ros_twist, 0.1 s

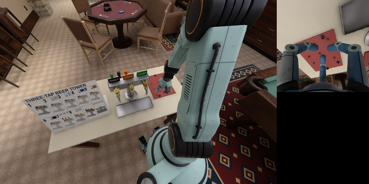R 296 -192 107, 0 0 -100, 89 45 0, 27, tips 0 -22 133, 18 11 132, -19 11 133. Base. Camera 33 177 741, 46 -26 -85, -49 -87 0

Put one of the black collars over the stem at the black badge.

twist: {linear: {x: -0.002, y: -0.005, z: -0.112}, angular: {x: -0.07, y: 0.02, z: 0.72}}
gripper: {position: 0.027}
thumb: {thumb_x: 0.000, thumb_y: 0.000, thumb_z: 0.000}
index: {index_x: 0.000, index_y: 0.000, index_z: 0.000}
middle: {middle_x: 0.000, middle_y: 0.000, middle_z: 0.000}
cmd_vel: {linear: {x: 0.000, y: 0.000}, angular: {z: 0.00}}
